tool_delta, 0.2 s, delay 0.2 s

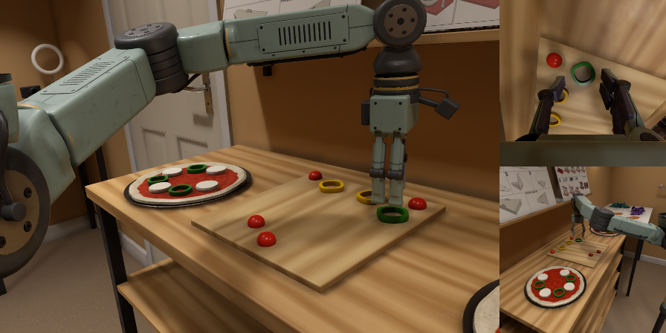R 207 235 602, 0 100 0, -54 0 -84, 61. Base. Camera 300, -2 29 96, 100 8 0

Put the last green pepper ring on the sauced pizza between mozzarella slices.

R500500528 B500500500
